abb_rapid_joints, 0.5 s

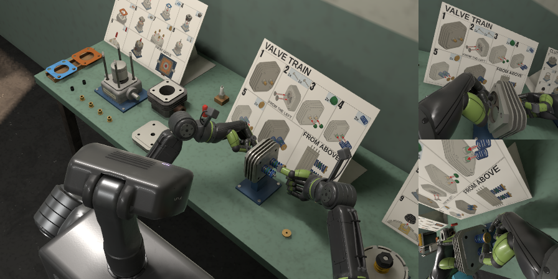R joints 55 24 -49 84 80 -58 99, 569 38 111, -12 98 -14, 65 -3 -76, 17, tips 17 24 106, 17 69 108, 7 44 73, -10 40 65, -21 39 59. L joints 30 16 -4 102 48 -73 45, 576 123 116, 13 -82 -56, -99 -16 1, 0, tips 21 -44 80, 17 -50 125, 6 -44 74, -10 -40 66, -22 -39 60. Torso joints 374. Base. Camera -231 -403 1127, 53 46 -71, 65 -76 0
T_ROB_R: MoveAbsJ [55.1,23.8,-49.3,83.6,79.7,-57.7,99.5], vmax, fine, tool0;
T_ROB_R: g_MoveTo 17.5;
T_ROB_R: Set_thumb [17.2,24.2,106.5];
T_ROB_R: Set_index [16.9,69.4,107.8];
T_ROB_R: Set_middle [6.7,43.9,73.5];
T_ROB_R: Set_ring [-9.7,40.0,65.3];
T_ROB_R: Set_little [-21.4,39.1,59.5];
T_ROB_L: MoveAbsJ [30.3,15.7,-3.8,102.3,47.8,-72.9,45.2], vmax, fine, tool0;
T_ROB_L: g_MoveTo 0.0;
T_ROB_L: Set_thumb [21.4,-43.9,80.3];
T_ROB_L: Set_index [16.8,-50.4,125.2];
T_ROB_L: Set_middle [6.1,-43.8,74.3];
T_ROB_L: Set_ring [-9.9,-40.0,66.4];
T_ROB_L: Set_little [-21.9,-38.8,59.9];
Set_torso [373.9];
Set_base [0.0,0.0,0.0];

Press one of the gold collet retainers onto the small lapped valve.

T_ROB_R: MoveAbsJ [52.1,26.0,-49.1,88.2,76.3,-52.0,106.3], vmax, fine, tool0;
T_ROB_R: g_MoveTo 17.6;
T_ROB_R: Set_thumb [17.3,23.5,106.8];
T_ROB_R: Set_index [16.8,69.5,107.8];
T_ROB_R: Set_middle [6.7,43.9,73.6];
T_ROB_R: Set_little [-21.1,39.2,59.6];
T_ROB_L: MoveAbsJ [30.3,15.6,-3.9,102.3,47.8,-72.9,45.2], vmax, fine, tool0;
T_ROB_L: Set_thumb [21.4,-44.0,80.4];
T_ROB_L: Set_index [16.6,-53.6,125.5];
T_ROB_L: Set_middle [6.1,-43.8,74.2];
T_ROB_L: Set_ring [-9.9,-40.2,66.5];
T_ROB_L: Set_little [-22.0,-38.6,60.3];
Set_base [0.0,0.1,0.0];
